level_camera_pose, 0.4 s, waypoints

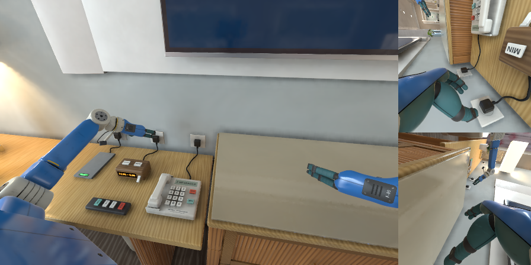R 367 316 291, 33 50 80, -93 0 38, 96, tips 15 -12 123, 21 106 124, 4 106 125. L -267 416 653, 12 67 73, -99 0 16, 50, tips 15 -14 125, 21 -80 126, 4 -79 125. Base. Head 22 31. Camera 575, 0 52 85, 100 0 0
R592579323533550580407500538096t500500500i500500500m500500500 L433604413512567573401500516050t500500500i500500500m500500500 B500500500 E500500

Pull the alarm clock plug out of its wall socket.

L439623432512567574401500516050m500499500
